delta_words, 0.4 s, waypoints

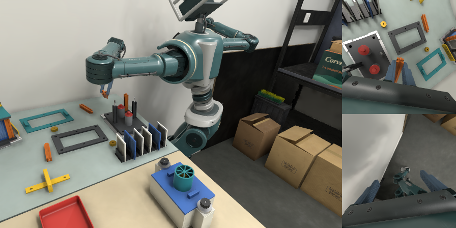R 263 397 1575, 0 100 0, 98 0 -22, 110. L -252 447 941, -17 90 -40, -99 -17 3, 17. Base. Camera 613, 5 49 87, 99 -11 0

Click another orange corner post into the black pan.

R up 1 L down 6 away 1 tipnear 6 ccw 16 tipright 2 close 17
